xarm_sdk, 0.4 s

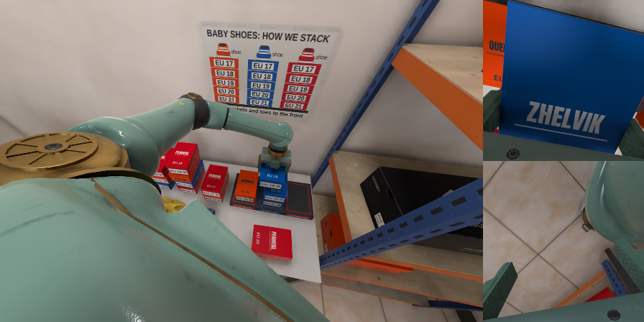R 26 -310 561, 0 0 -100, 1 100 0, 110. L 486 221 938, -1 0 -100, 50 -87 0, 98. Base. Head 41 50. Camera 87 50 1506, 48 42 -77, 65 -76 0
right.set_servo_cartesian([26.3, -310.1, 560.8, 179.7, 0.0, 179.3])
right.set_gripper_position(850)
left.set_servo_cartesian([485.5, 220.8, 937.7, -179.9, 0.3, 30.1])
left.set_gripper_position(755)
base.move(0.0, 0.0, 0.0)
head.move(40.9, 50.4)

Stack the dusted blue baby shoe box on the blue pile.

right.set_servo_cartesian([26.0, -310.0, 560.8, 179.7, 0.1, 179.3])
left.set_servo_cartesian([500.6, 194.5, 897.7, -180.2, -0.1, 30.0])
left.set_gripper_position(724)
base.move(0.2, 0.0, 0.0)
